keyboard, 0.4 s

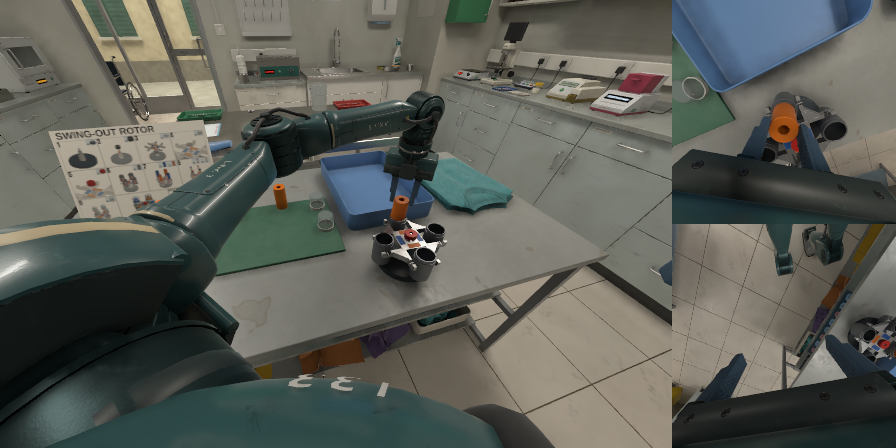R 351 159 86, 0 100 0, -82 0 57, 110. L 171 329 481, -1 100 -1, 93 0 -38, 38. Base. Head 35 41. Camera 492, 0 66 76, 100 0 0

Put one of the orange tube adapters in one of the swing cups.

L> f37 x10
